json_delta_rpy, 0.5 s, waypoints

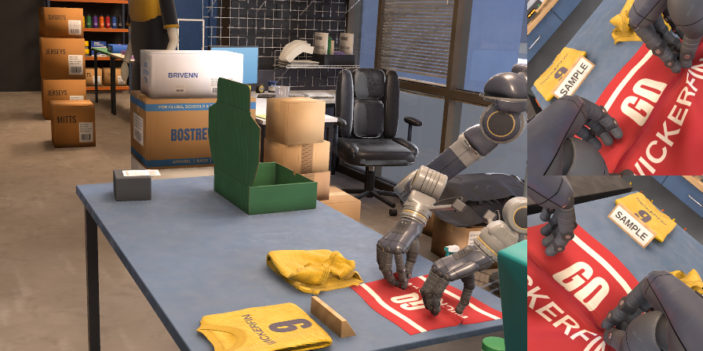R 454 -71 816, -1 13 -99, 97 26 2, 0, tips 13 41 124, 21 50 125, 3 51 123, -12 47 121, -28 49 109. L 453 75 821, 4 -2 -100, -89 45 -4, 37, tips 15 -21 124, 21 -73 126, 4 -73 126, -13 -74 122, -28 -75 109. Base. Camera 1328 1074 1385, -41 -88 -23, -91 41 3

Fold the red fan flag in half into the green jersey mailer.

{"right": {"position": {"x": 0.2, "y": -0.1, "z": -0.8}, "thumb": {"thumb_x": 6.9, "thumb_y": 36.4, "thumb_z": -20.2}, "index": {"index_x": -2.8, "index_y": -21.8, "index_z": -11.1}, "middle": {"middle_x": 1.3, "middle_y": -7.5, "middle_z": -4.0}, "ring": {"ring_x": 0.0, "ring_y": -0.1, "ring_z": 0.0}, "little": {"little_x": 0.0, "little_y": 0.1, "little_z": 0.0}}, "left": {"position": {"x": 0.7, "y": -0.2, "z": -5.9}, "thumb": {"thumb_x": 0.1, "thumb_y": 0.4, "thumb_z": -0.2}, "index": {"index_x": 0.2, "index_y": -0.2, "index_z": -0.2}, "middle": {"middle_x": 0.0, "middle_y": -0.1, "middle_z": 0.0}, "ring": {"ring_x": 0.0, "ring_y": -0.1, "ring_z": 0.0}, "little": {"little_x": 0.1, "little_y": 0.8, "little_z": 0.5}}, "base": {"forward": -0.1, "left": 0.0, "turn_left": 0.0}}
